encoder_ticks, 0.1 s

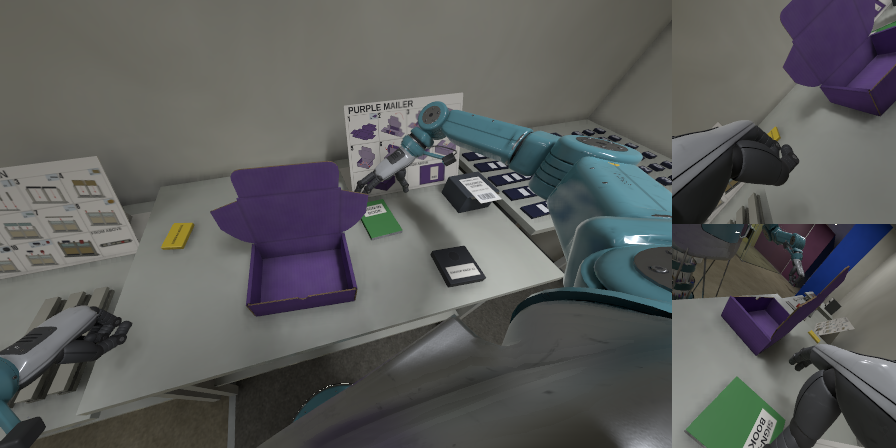R joints 71 65 -68 73 119 -74 -80, 495 -386 119, 0 4 -100, 20 98 4, 96, tips 15 -26 115, 21 120 116, 4 119 117. L joints 8 63 -13 137 44 -61 26, 416 251 128, 12 -6 -99, -90 41 -14, 0, tips 34 -64 102, 21 -42 64, 5 -40 64. Torso joints 288. Base. Head -29 50. Camera 143 -37 559, 56 -31 -77, -48 -88 0
2852,2785,1272,2877,3404,1206,1138,96,15,-26,115,21,120,116,4,119,117,2142,2759,1904,3609,2551,1359,2343,0,34,-64,102,21,-42,64,5,-40,64,288,0,0,2048,1719,2617

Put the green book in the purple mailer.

2808,2743,1273,2811,3398,1234,1082,96,15,-25,115,21,120,116,4,119,117,2141,2760,1904,3609,2551,1360,2343,0,34,-65,102,21,-42,64,5,-40,64,288,0,0,2048,1719,2617
